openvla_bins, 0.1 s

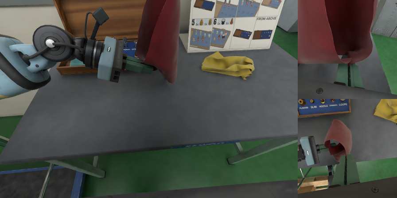R 47 -241 191, 7 57 82, 97 -23 7, 2. L -2 -85 344, 93 16 33, 7 81 -59, 2. Base. Head -4 53. Camera 354, 0 -60 -80

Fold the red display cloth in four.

130 128 129 128 132 139 0 124 125 126 129 123 131 0 128 128 128 128 128
